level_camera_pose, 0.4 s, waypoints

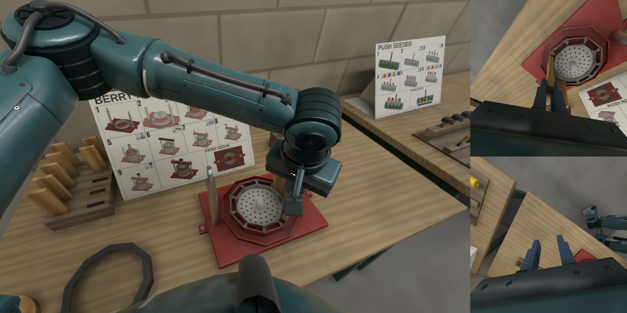R 526 208 302, 0 100 0, -39 0 -92, 33. L 125 332 254, 15 96 23, -83 -1 56, 9. Base. Head 5 43. Camera 492, 0 68 73, 100 0 0
R631552326500600500461500408033 L531583313515596523417499556009 B500500500 E500500

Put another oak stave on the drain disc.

R631552326500600500462500408033 L531584314515596523417500555000 B501500500
